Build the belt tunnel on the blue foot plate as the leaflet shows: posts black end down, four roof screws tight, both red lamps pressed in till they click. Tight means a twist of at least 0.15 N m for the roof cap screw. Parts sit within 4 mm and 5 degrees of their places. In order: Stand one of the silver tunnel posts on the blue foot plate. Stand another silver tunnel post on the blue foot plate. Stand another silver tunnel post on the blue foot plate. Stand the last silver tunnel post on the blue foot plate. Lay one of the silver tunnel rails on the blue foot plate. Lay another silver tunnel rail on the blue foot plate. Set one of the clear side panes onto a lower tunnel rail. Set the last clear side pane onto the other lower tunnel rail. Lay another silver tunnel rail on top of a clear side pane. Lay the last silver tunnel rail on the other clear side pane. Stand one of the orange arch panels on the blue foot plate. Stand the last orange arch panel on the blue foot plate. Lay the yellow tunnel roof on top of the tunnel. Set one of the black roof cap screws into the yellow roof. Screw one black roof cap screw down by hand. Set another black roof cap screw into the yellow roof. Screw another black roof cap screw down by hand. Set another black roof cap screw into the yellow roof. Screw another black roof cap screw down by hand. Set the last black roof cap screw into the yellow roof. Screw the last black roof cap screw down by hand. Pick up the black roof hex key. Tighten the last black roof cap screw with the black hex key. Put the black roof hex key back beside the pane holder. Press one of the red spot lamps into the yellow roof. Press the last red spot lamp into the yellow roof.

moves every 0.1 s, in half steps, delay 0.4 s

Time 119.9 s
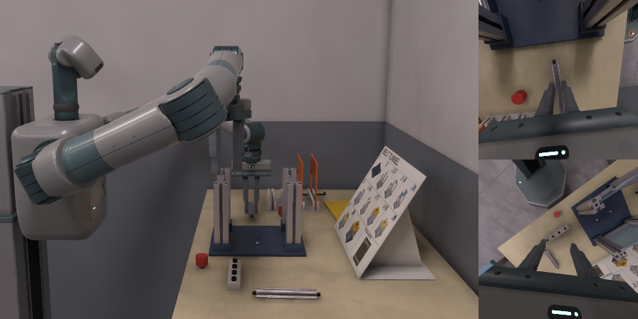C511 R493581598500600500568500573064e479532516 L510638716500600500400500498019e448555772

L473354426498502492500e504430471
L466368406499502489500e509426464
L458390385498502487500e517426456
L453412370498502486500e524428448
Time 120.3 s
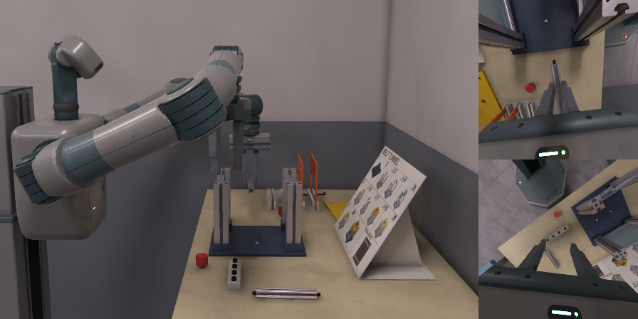C511 R493581598500600500568500573064e479532516 L508613711502600500400502498019e446545771

L448436356497502484500e530428439
L445456349496504482500e537428429
L445468344496504482500e542426417
L444480347496504482500e544428408
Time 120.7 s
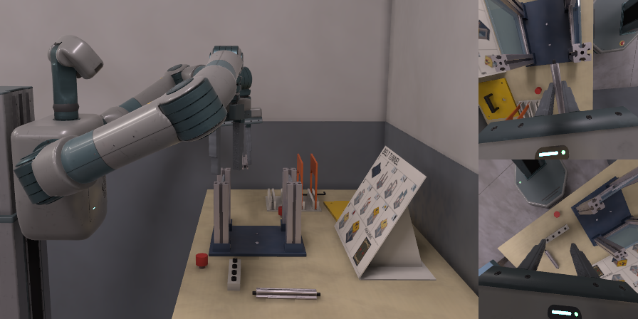C511 R493581598500600500568500573064e479532516 L503595697508600500400508498019e447535766

L451498366495502485500e541440409
L460516390496502487500e540458421
L475528430
L485534465
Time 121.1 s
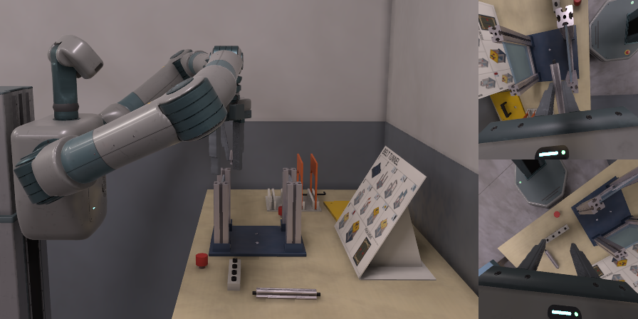C511 R493581598500600500568500573064e479532516 L494587670520598498402520500019e454519751

L494526487
hold
hold
hold
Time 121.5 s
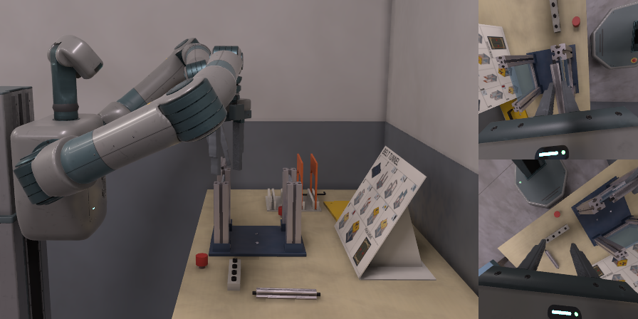C511 R493581597500600500568500573064e479532516 L489591656526597497403526501019e459514741

hold
hold
hold
L498500501
hold
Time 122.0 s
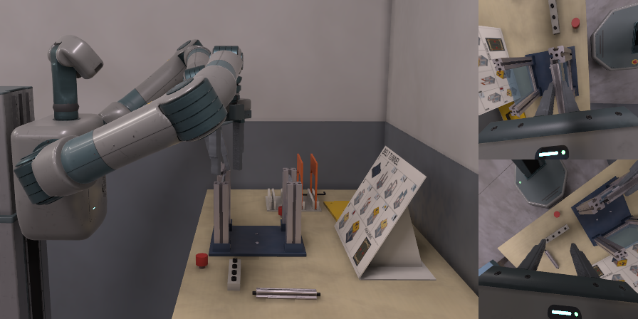C511 R493581598500600500568500573064e479532516 L489593655526597496403526500019e460515741

hold
L498500501
L496504502
L496508502
L496510502
L496510502
L497508504
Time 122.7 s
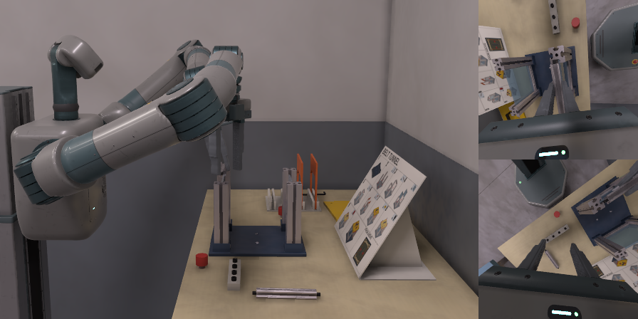C511 R493581598500600500568500573064e479532516 L489593656526597496403526500019e460515741

L497504504502500499500
L499504503504500500500
L498504501
L497506499504500500500
